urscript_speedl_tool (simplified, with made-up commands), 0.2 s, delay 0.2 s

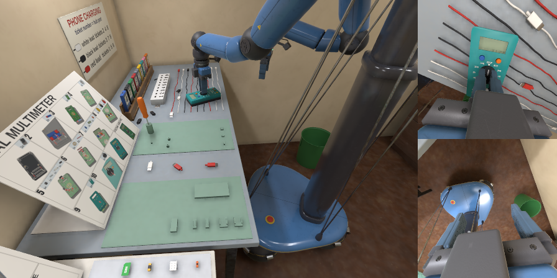R 254 410 975, 0 100 0, 35 0 94, 94. L -45 461 909, 0 100 0, -42 0 91, 11. Base. Camera 509, -3 65 76, 100 4 0

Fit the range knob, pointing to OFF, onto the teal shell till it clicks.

right: speedl(in_tool([0.000, 0.000, 0.000, 0.00, 0.00, 0.00]), a=5)
right: rq_move(1)
left: speedl(in_tool([0.000, 0.000, -0.020, -0.03, 0.01, 0.00]), a=5)
left: rq_move(184)
set_base([0.000, 0.000, 0.00])
